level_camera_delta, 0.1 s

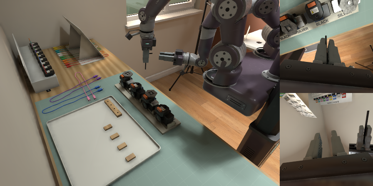R 125 463 935, -97 1 25, -25 1 -97, 26. L 31 434 834, -1 100 1, -6 -1 100, 8. Base. Camera 657, 0 62 79, 100 0 0

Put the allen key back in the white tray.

R498500454500490500500 L537490482499506499492 B500500500
